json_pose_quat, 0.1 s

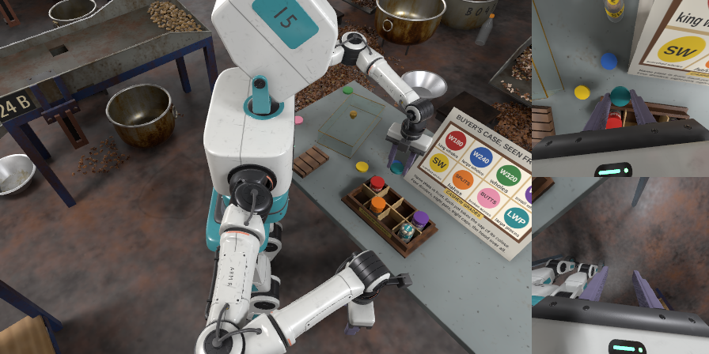R 291 -400 178, 0 0 -100, 0 -100 0, 57. L 513 153 89, -1 0 -100, 84 -55 -1, 45. Base. Camera 137 -712 1109, -6 62 -78, 100 6 -3
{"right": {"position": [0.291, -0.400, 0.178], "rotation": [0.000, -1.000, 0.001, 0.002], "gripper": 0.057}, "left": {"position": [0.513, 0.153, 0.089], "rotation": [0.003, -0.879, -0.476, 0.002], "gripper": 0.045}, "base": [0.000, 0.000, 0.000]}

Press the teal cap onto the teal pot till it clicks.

{"right": {"rotation": [0.001, -1.000, 0.001, 0.002]}, "left": {"position": [0.516, 0.099, 0.097], "rotation": [0.000, -0.881, -0.473, -0.001], "gripper": 0.035}}
